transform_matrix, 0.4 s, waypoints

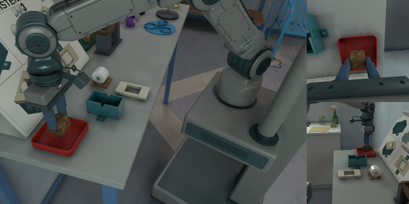R 399 522 70, 0 -1 -100, -29 96 -1, 35. Camera 10 794 515, 33 -68 -65, -86 -50 9
matrix: -0.958 -0.286 0.001 0.399 -0.286 0.958 -0.006 0.522 0.000 -0.006 -1.000 0.070; gripper: 0.035

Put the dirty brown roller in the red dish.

matrix: -0.961 -0.277 -0.001 0.399 -0.277 0.961 0.001 0.522 0.001 0.001 -1.000 0.050; gripper: 0.056
